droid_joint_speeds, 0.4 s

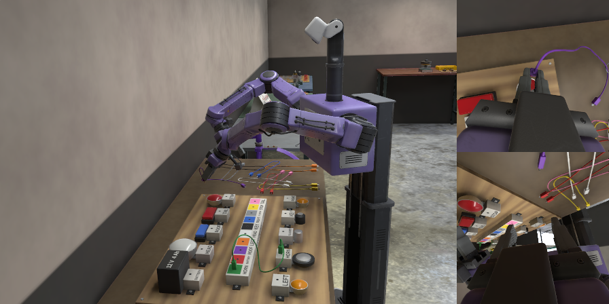R joints 150 66 15 109 -9 -92 98, 383 -292 170, -33 52 -79, -84 -53 0, 67. L joints 109 -1 60 86 -90 -45 71, 538 -153 133, 45 -38 -81, -64 -76 0, 12. Torso joints 746. Base. Camera 746 1534 749, -17 -94 -29, -98 19 -4

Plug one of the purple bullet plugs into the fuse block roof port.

[-0.32, 0.53, -0.21, -0.19, 0.07, 0.23, -0.33, 0.72, 0.00, 0.00, 0.00, 0.00, 0.00, 0.00, 0.00, 1.00, 0.000, 0.000, 0.000, 0.000]
